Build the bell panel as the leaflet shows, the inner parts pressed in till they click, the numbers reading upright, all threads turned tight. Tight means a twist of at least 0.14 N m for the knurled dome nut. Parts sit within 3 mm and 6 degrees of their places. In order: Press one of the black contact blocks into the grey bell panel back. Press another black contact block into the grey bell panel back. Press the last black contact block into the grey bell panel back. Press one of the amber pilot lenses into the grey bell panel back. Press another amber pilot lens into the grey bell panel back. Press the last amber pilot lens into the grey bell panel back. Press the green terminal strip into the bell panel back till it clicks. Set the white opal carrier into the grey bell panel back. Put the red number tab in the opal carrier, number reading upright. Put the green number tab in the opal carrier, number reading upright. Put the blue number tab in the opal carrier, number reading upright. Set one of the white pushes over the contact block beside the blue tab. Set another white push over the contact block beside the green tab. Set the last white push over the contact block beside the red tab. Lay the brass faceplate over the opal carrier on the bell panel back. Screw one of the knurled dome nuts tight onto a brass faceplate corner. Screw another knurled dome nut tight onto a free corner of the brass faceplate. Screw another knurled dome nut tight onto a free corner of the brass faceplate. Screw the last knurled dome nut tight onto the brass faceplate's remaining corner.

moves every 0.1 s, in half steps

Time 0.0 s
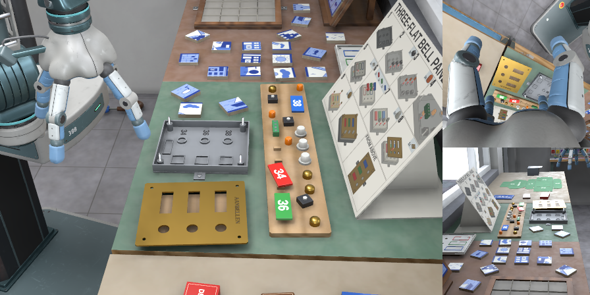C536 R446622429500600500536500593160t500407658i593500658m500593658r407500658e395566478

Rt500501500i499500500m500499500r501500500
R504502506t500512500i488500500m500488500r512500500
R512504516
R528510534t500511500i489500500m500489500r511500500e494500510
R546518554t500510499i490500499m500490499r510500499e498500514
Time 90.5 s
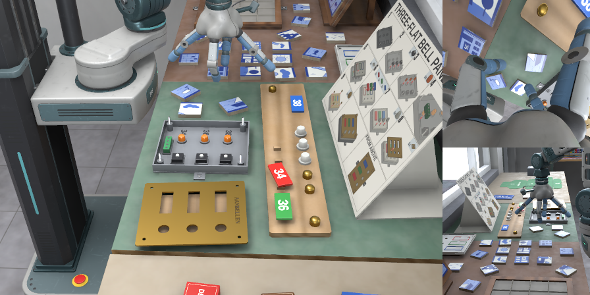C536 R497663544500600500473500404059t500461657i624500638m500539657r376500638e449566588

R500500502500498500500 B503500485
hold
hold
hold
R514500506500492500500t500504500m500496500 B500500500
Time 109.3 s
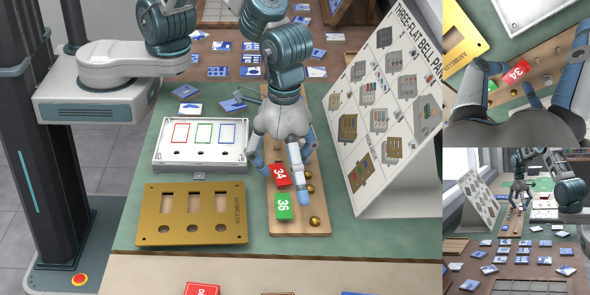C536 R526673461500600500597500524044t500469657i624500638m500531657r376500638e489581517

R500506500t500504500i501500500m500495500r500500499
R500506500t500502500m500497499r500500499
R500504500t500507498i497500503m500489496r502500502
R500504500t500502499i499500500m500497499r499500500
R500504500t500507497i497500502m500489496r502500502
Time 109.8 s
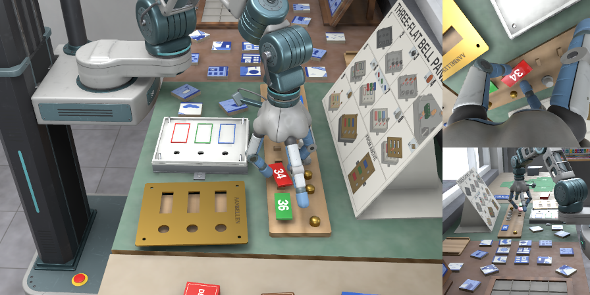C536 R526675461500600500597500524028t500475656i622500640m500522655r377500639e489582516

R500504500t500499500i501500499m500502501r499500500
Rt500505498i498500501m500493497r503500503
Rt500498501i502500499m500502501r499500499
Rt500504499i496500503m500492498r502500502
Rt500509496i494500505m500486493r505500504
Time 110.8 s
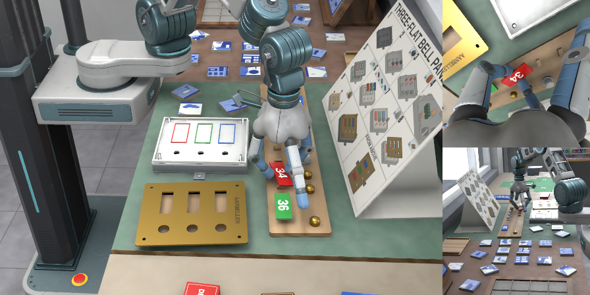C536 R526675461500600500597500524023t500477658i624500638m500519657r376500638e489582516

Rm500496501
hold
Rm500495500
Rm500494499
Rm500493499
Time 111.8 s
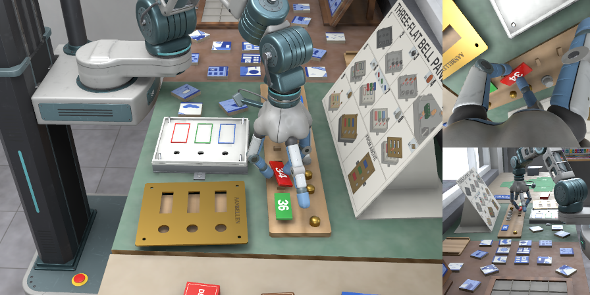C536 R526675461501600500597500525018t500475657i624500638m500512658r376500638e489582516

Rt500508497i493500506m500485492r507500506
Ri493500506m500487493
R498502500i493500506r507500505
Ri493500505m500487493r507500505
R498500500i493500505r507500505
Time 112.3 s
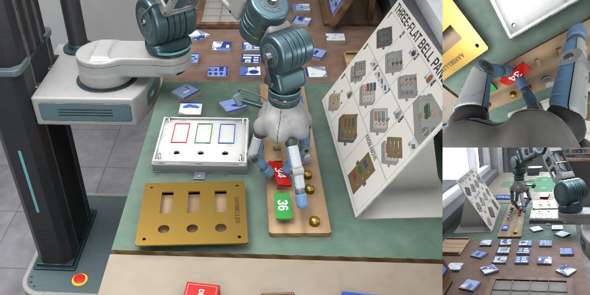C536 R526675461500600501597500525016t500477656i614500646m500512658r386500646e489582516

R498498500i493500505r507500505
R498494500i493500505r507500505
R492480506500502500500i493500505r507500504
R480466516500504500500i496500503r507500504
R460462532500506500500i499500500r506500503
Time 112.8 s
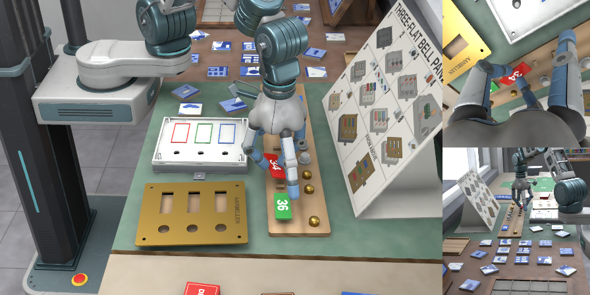C536 R523670463500600500597500522016t500477656i606500653m500512658r396500653e487580518

R442468543500510500500i503500498r506500503
R421482557500514500500
R405494567500516500500i503500498r504500502
R397498575500516502500
R395498577502518502500
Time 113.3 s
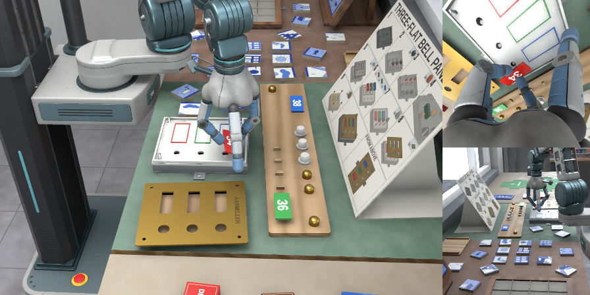C536 R499667480501600500600499509016t500477656i609500650m500512658r402500656e475570537

R397500575502518502500
R401502573502516502500
R413510563502514502500
R430518551502512502500
R452520534500508502500
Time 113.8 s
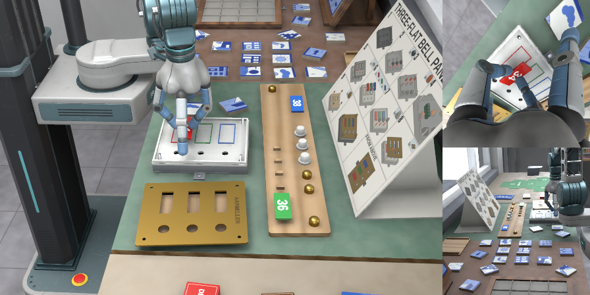C536 R476669496501600500600499496016t500477656i609500650m500512658r402500656e466566555

R472516522500506502500
R486510510
hold
R500502500
hold
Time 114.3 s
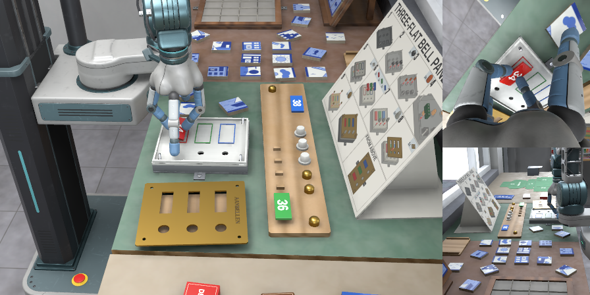C536 R474671498500600500600500494016t500477656i609500650m500512658r402500656e465566557

hold
hold
R502502496
R506506494
R506508494
R502506496
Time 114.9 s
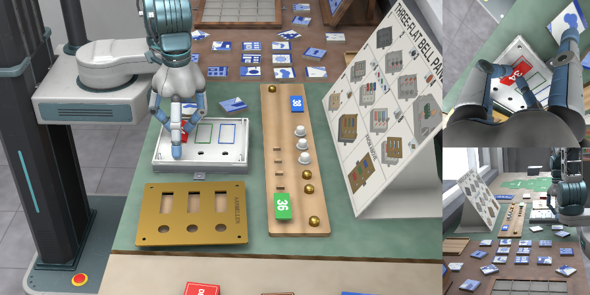C536 R475673498500600500600500494016t500477656i609500650m500511658r402500656e466566556

R500504496
R500504496
R500504494
R500502492
R500502490
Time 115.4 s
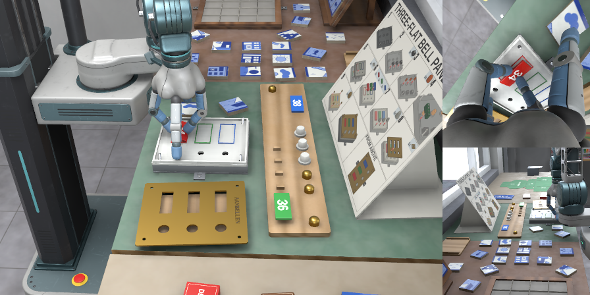C536 R475673497500600501600500494016t500476656i609500650m500511657r402500656e466566555

hold
R500502490
R500502492
hold
hold
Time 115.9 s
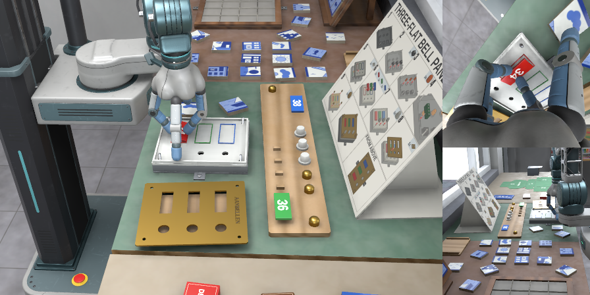C536 R475673497500600500600500494016t500476656i609500650m500511657r402500656e466566554

R500500500500500500500
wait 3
Rt500505498m500489494
Rt500502499m500496498
Rt500499500m500501500
Rt500497500m500503500
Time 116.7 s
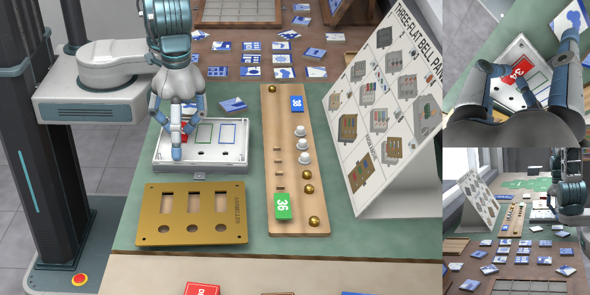C536 R475673497500600500600500494017t500475656i609500650m500511657r402500656e466566554

Rt500495500m500505500
Rt500492500i506500496m500517500r489500494
Rt500494501i510500492r485500491
Rt500500501i510500492m500511500r482500489
Rt500505501i509500492m500504500r486500490
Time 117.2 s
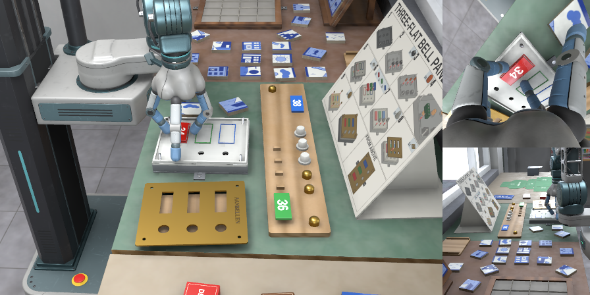C536 R475673497500600500600500494040t500468657i617500645m500526657r390500649e466566554

R502488496t500506500r488500491
R504474492i505500496r491500493
R518476476
R534486458
R553494434500498500500i501500499r499500499
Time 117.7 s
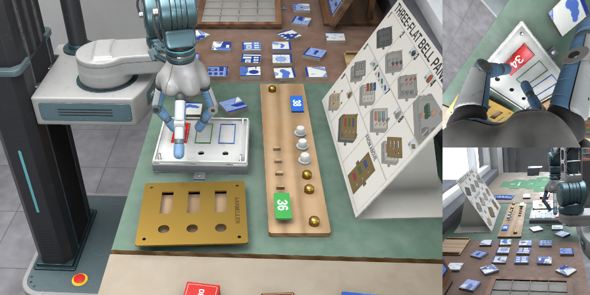C536 R479669492500600500600500494035t500473657i624500638m500527657r377500639e467566552

R569498417
R579500407
R583502401500498498500
R585502401
R585502399498498498500
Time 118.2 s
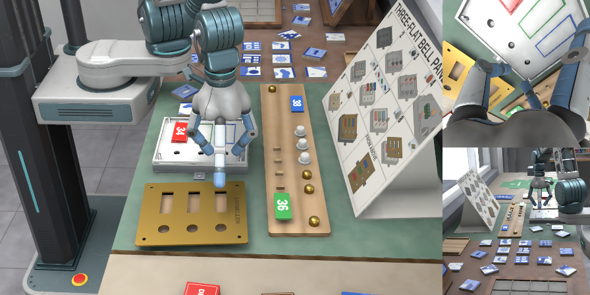C536 R499668467500600501600501495035t500473657i624500638m500527657r376500638e476572527

R585504399
R583508401498498498500
R577514409
R569518419498498498500
R551514438
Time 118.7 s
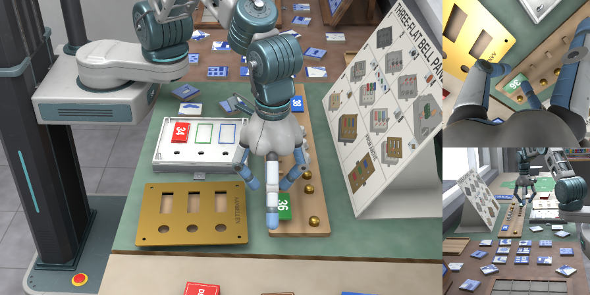C536 R521671443499600501600501497035t500473657i624500638m500527657r376500638e487586503

R532508460
R514502480
R504502492
hold
hold
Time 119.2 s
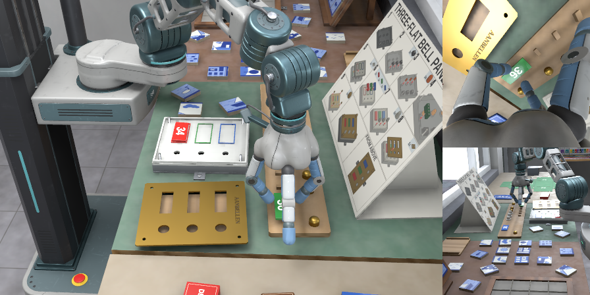C536 R525672437500600500600500497035t500474657i624500638m500527657r376500638e489590497

hold
R500504500
R500510500
R498512500
R498510500
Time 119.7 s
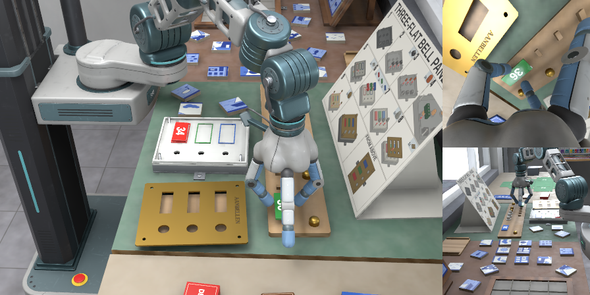C536 R525674437500600500600500497035t500474657i624500638m500527657r376500638e489590497

R500508500
R500508500
hold
hold
hold
Rt500505500m500495500
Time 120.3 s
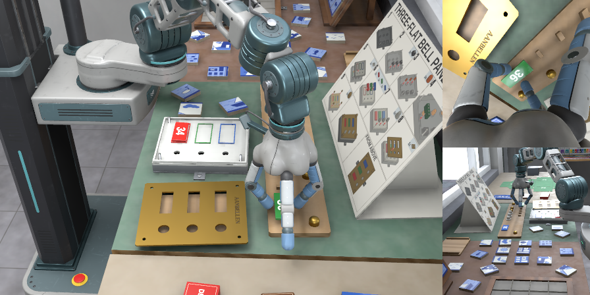C536 R525675437500600500600500497034t500474657i624500638m500527657r376500638e489591497

hold
Rt500505500
Rt500505500m500495500
Rt500505500m500495500
Rt500501500m500499500
Rt500503498i499500501m500495497r501500500
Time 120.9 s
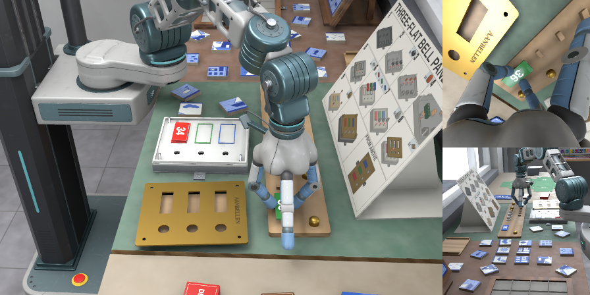C536 R525675437500600500600500497022t500480658i624500638m500522658r376500638e489591497

Rt500504497i496500503m500492496r503500503
Ri495500505r506500505
R500500500t500504499i494500505m500493498r507500505
R500500500t500504499i493500505m500495498r507500505
R500498500i493500505m500495498r507500505
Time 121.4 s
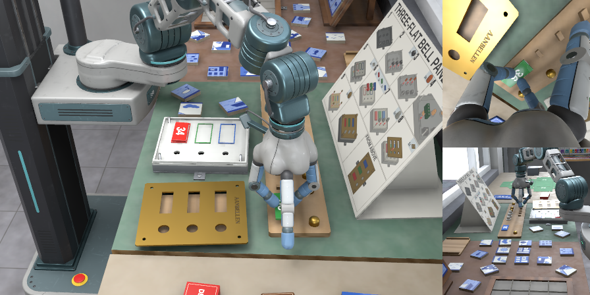C536 R525675437500600500600500497012t500485656i618500644m500515655r384500644e489591497

R496488506t500503498i493500505m500494497r507500505
R488472518t500504498i493500505m500493497r507500505
R476462540i493500505r507500505
R461462566i493500505r507500504
R447472588i493500504r507500504
